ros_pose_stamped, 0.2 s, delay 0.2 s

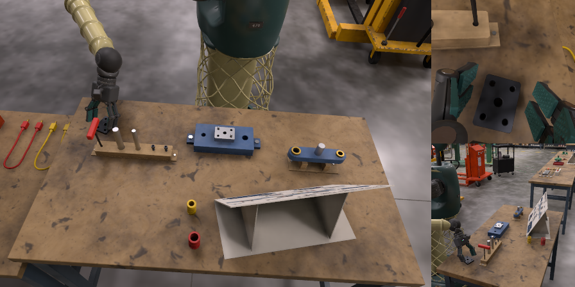R 510 -630 901, 45 -26 -85, -52 -85 -1, 78. Camera 1292 -349 1744, -60 12 -79, 13 99 6
pose: {position: {x: 0.5099, y: -0.6302, z: 0.9007}, orientation: {x: 0.927, y: -0.261, z: 0.262, w: 0.069}}
gripper: {position: 0.0779}

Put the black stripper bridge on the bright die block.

pose: {position: {x: 0.5093, y: -0.6293, z: 0.8891}, orientation: {x: 0.927, y: -0.261, z: 0.262, w: 0.069}}
gripper: {position: 0.0780}
